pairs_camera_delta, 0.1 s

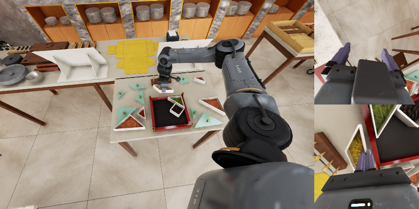R 47 -104 869, -1 52 86, 2 86 -52, 3. L -647 232 432, -44 25 87, 48 -75 46, 94. Base. Head -61 58. Camera 774, 0 -52 -85

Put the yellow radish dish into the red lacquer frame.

R: position x=+3 y=+38 z=-44 rotation rx=-0.6 ry=-1.4 rz=-3.4 grip=-3 | L: position x=+0 y=+0 z=+0 rotation rx=-0.1 ry=+0.0 rz=+0.0 | base forward=+0 left=+0 turn_left=+0.0
